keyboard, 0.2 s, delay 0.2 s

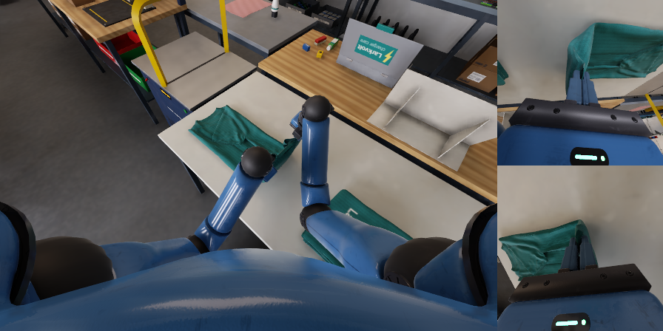R 200 593 480, 4 94 34, 70 21 -68, 8. L 53 593 332, 15 89 42, -70 -21 69, 5. Base. Head 0 60. Camera 776, 0 87 50, 100 0 0

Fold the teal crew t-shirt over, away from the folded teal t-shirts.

L> x5 B 30 29 0.0
